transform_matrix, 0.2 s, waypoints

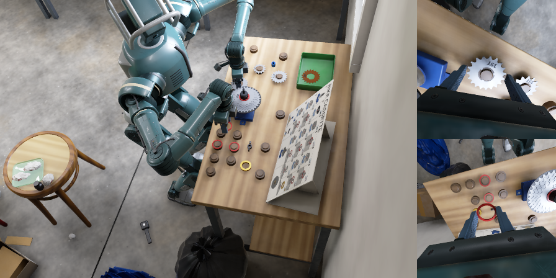R 358 -198 184, -1 0 -100, -3 100 0, 41. L 317 135 24, 1 0 -100, -25 97 0, 87. Base. Camera 691 -1012 1462, -25 48 -84, 95 27 -13
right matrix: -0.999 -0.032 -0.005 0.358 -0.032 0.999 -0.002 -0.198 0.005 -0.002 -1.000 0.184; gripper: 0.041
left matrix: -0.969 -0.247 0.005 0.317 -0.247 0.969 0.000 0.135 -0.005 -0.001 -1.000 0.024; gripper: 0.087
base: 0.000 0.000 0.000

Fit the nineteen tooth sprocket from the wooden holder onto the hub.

right matrix: -0.999 -0.032 -0.004 0.358 -0.032 0.999 -0.001 -0.198 0.004 -0.001 -1.000 0.184; gripper: 0.031
left matrix: -0.969 -0.247 0.006 0.317 -0.247 0.969 0.000 0.134 -0.006 -0.002 -1.000 0.024; gripper: 0.074
